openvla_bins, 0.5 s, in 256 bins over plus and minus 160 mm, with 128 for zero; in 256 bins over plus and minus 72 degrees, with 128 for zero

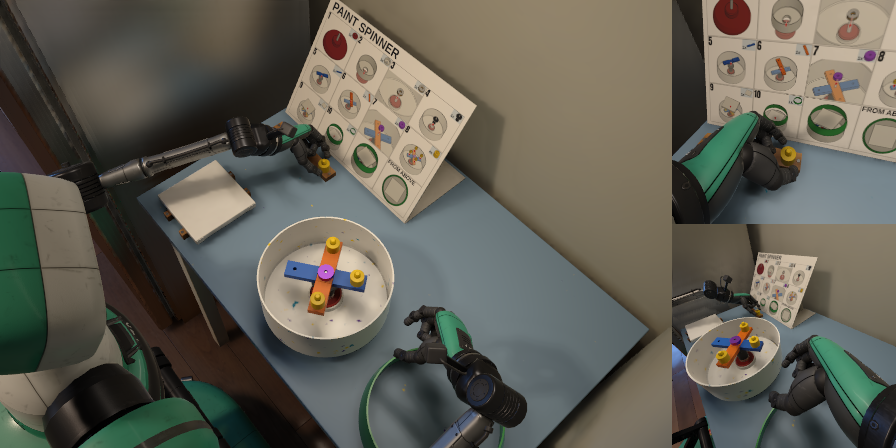R 114 184 977, -61 23 76, 32 -80 50, 27, tips 15 18 124, 15 75 125, 6 43 74, -10 40 66, -22 39 60. L -32 -139 1339, 56 60 57, -34 79 -50, 23, tips 15 -21 124, 15 -73 126, 6 -43 74, -10 -40 66, -21 -39 60. Base. Camera 1096, 1 -53 -85

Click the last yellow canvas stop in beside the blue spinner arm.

128 128 128 128 128 128 71 128 128 128 128 128 128 128 128 128 128 128 128 128 128 128 129 130 131 128 128 128 52 128 126 128 128 131 128 128 128 128 128 128 128 128 128 128 128 128 128
